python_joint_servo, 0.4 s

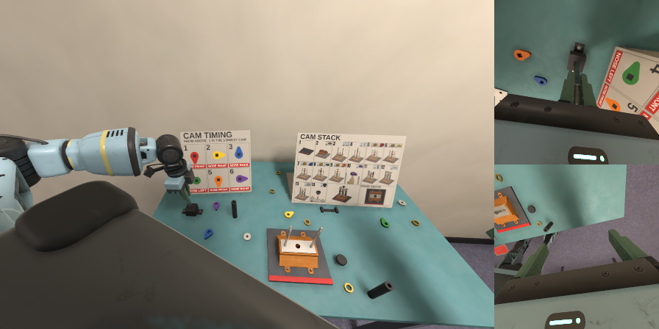R joints 128 58 -109 99 -74 93 15, 446 -344 316, 1 1 -100, 42 -91 -1, 109. L joints 90 82 -97 118 82 -77 -29, 340 423 110, 0 0 -100, 91 42 0, 9. Torso joints 513. Base. Camera 93 39 597, 68 35 -65, 46 -89 0
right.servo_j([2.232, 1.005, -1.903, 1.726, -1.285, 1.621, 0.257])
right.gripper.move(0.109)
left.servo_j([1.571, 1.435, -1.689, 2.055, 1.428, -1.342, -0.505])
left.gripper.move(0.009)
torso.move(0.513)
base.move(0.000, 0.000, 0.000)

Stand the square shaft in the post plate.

right.servo_j([2.228, 1.003, -1.905, 1.723, -1.285, 1.619, 0.255])
left.servo_j([1.722, 1.437, -1.740, 2.068, 1.493, -1.421, -0.489])
left.gripper.move(0.000)
